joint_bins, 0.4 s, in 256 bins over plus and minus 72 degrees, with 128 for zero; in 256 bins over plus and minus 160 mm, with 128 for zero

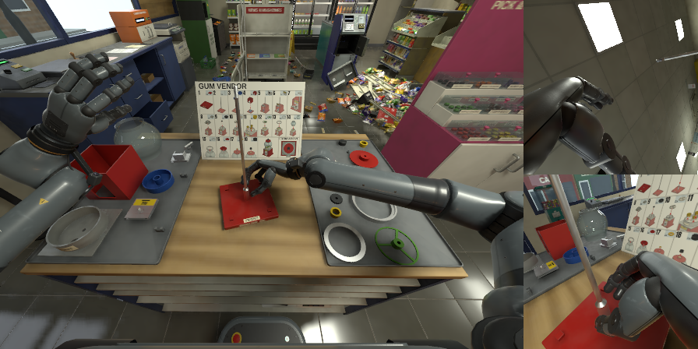R joints 54 63 -63 122 91 -26 41, 486 37 75, -38 66 -65, 84 54 6, 35, tips 17 21 124, 26 72 125, 6 72 124, -13 41 66. L joints -15 68 12 119 20 45 12, 501 288 351, 86 -50 13, 42 54 -73, 96, tips 17 13 122, 29 -101 125, 6 -107 125, -18 -107 121. Torso joints 620. Base. Head 0 46. Camera 131 0 496, 70 0 -72, 0 -100 0

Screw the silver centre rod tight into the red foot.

130 136 143 126 151 116 117 93 128 128 128 128 128 128 128 128 128 128 128 128 128 128 128 128 128 128 128 253 128 128 128 128 128 128 128 128 128 128 128 128 128 128 128 128 128 128
